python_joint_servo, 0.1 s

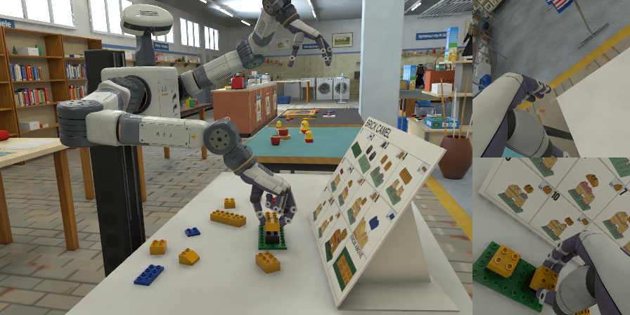R joints 63 76 -69 86 84 -47 -1, 582 -487 58, 0 0 -100, 99 17 0, 25, tips 15 27 124, 23 67 125, 6 67 125, -10 42 56, -22 41 51. L joints 112 8 -73 66 70 -97 54, 630 -11 408, 0 0 -100, -100 0 0, 96, tips 15 12 123, 21 -106 124, 4 -106 125, -13 -107 122, -28 -104 102. Torso joints 587. Base. Camera 715 -1287 383, -25 94 -22, 97 25 -4
right.servo_j([1.105, 1.322, -1.210, 1.498, 1.471, -0.825, -0.010])
right.gripper.move(0.025)
right.move_thumb(0.015, 0.027, 0.124)
right.move_index(0.023, 0.067, 0.125)
right.move_middle(0.006, 0.067, 0.125)
right.move_ring(-0.010, 0.042, 0.056)
right.move_little(-0.022, 0.041, 0.051)
left.servo_j([1.950, 0.136, -1.274, 1.146, 1.221, -1.689, 0.949])
left.gripper.move(0.096)
left.move_thumb(0.015, 0.012, 0.123)
left.move_index(0.021, -0.106, 0.124)
left.move_middle(0.004, -0.106, 0.125)
left.move_ring(-0.013, -0.107, 0.122)
left.move_little(-0.028, -0.104, 0.102)
torso.move(0.587)
base.move(0.000, 0.000, 0.000)

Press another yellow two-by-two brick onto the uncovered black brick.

right.servo_j([1.103, 1.321, -1.208, 1.493, 1.480, -0.826, -0.027])
right.gripper.move(0.010)
right.move_thumb(0.019, 0.061, 0.110)
right.move_index(0.021, 0.048, 0.119)
right.move_middle(0.006, 0.051, 0.118)
